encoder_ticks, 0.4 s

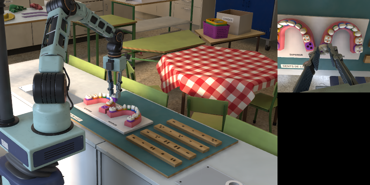R joints -52 47 -37 87 31 57 -11, 525 255 141, 0 -1 -100, 30 -95 1, 26. Torso joints 331. Base. Camera -650 -1184 882, 63 68 -37, 74 -67 2
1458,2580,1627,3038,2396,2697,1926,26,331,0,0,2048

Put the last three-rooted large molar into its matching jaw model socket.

1396,2607,1612,3011,2428,2708,2030,21,331,0,0,2048
